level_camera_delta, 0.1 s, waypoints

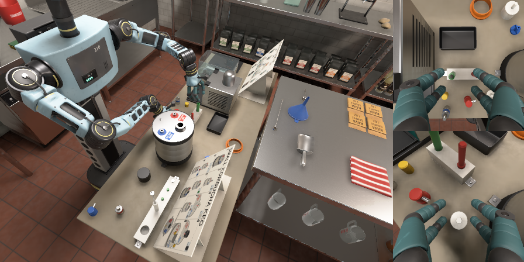R -72 861 762, 54 82 19, 33 0 -94, 44, tips 19 -30 131, 19 30 131, -19 30 132, -19 -31 131. L 59 730 844, 31 94 -15, -43 0 -90, 50, tips 19 33 131, 19 -32 131, -19 -32 131, -19 32 131. Base. Camera 1682, 5 78 63, 100 -7 0

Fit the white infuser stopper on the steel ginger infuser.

R500506500500500500491t500505500i500495500m500495500r500506500 L500500500500500500499t500499499i500500500m500500500r500500500 B501500500
